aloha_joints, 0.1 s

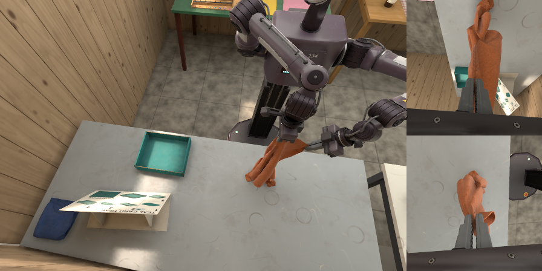R joints 147 8 -131 87 -65 57 70, 500 -67 493, -1 0 -100, -100 -1 1, 5. L joints 110 51 -99 109 -58 31 70, 474 68 407, 0 -59 -80, 100 -1 0, 2. Torso joints 832. Base. Camera 924 -258 1231, -46 -11 -88, -18 98 -3
[1.918, 0.894, -1.721, 1.901, -1.004, 0.540, 1.222, 0.02, 2.557, 0.148, -2.286, 1.527, -1.139, 0.991, 1.219, 0.04, 0.832, 0.000, 0.000, 0.000]

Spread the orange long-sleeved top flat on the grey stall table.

[2.012, 0.819, -1.739, 1.843, -1.148, 0.560, 1.207, 0.00, 2.558, 0.148, -2.287, 1.527, -1.138, 0.992, 1.217, 0.00, 0.832, 0.000, 0.000, 0.000]
